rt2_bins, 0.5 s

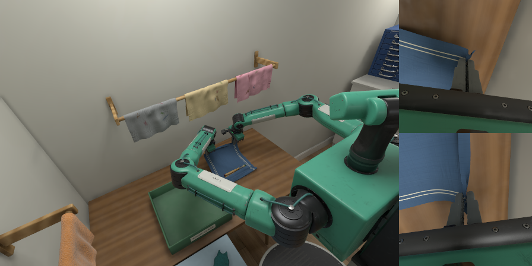R 738 -39 859, 28 0 -96, 96 -2 28, 6. L 752 161 866, 29 -2 -96, 96 -2 29, 2. Base. Camera -103 559 1730, 74 -32 -60, -48 -87 -13

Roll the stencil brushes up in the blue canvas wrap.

0 113 128 151 128 106 128 244 112 129 154 128 107 128 248 128 128 128
